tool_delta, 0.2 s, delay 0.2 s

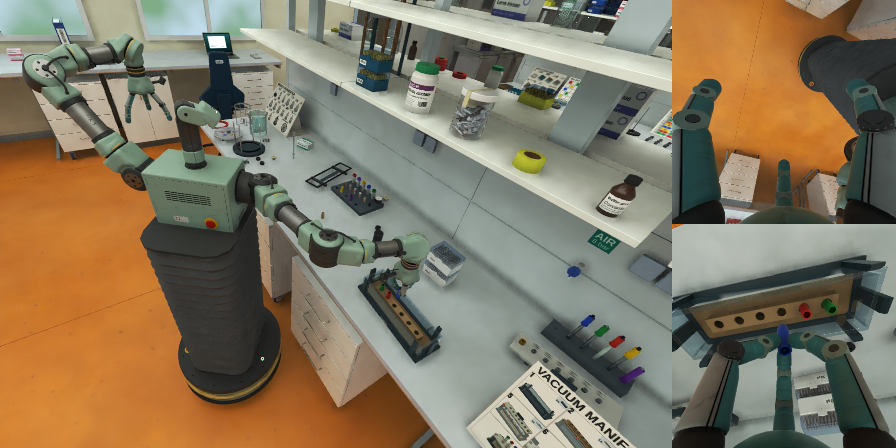R 329 861 686, 7 100 7, 17 -8 98, 10, tips 0 -13 146, 12 6 146, -11 7 145. L -704 537 1225, 0 100 0, 100 0 -8, 142, tips 0 82 147, 71 -41 147, -71 -41 147. Base. Camera 1903, 7 64 76, 99 -11 0

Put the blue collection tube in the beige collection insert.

R501498525500500500490t500509496i489494494m510494494 L500500500500500500500 B500500500
